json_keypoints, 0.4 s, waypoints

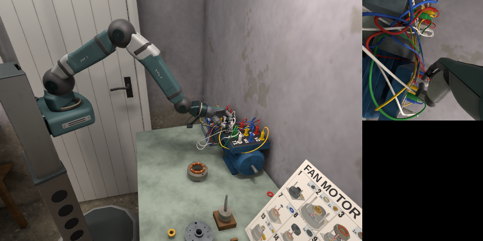R 560 -518 184, 12 -90 -42, 99 9 8, 0, tips 17 37 106, 19 57 107, 7 45 62. Base. Camera -112 -967 657, 56 67 -49, 75 -66 -3
{"arm": {"points": [546.1, -410.4, 234.6, 550.0, -519.2, 183.2, 569.8, -517.4, 184.7], "thumb": [17.2, 36.6, 106.0], "index": [18.6, 57.4, 107.4], "middle": [6.5, 44.8, 62.5]}, "base": [0.0, 0.0, 0.000]}

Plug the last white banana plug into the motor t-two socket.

{"arm": {"points": [546.1, -412.0, 220.7, 550.3, -520.8, 169.1, 570.1, -518.9, 170.6], "thumb": [20.3, 58.1, 92.0], "index": [22.6, 38.3, 95.1], "middle": [6.5, 44.9, 63.2]}, "base": [0.1, 0.0, 0.001]}
